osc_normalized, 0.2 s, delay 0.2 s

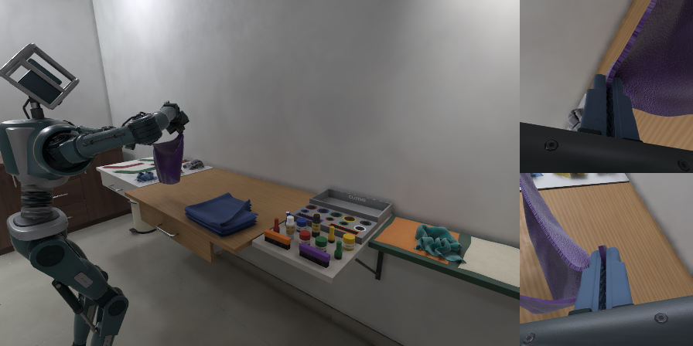R 552 -142 1220, 56 64 -53, 81 -29 51, 3. L 540 177 1126, 89 -31 -33, -41 -26 -87, 3. Base. Camera -193 -1348 1403, 71 64 -29, 67 -74 -1

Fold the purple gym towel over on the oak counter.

[-0.007, 0.000, -0.076, -0.040, -0.031, 0.087, 0.98, 0.001, 0.050, 0.031, 0.079, -0.036, -0.036, 0.91, 0.000, 0.000, 0.000]
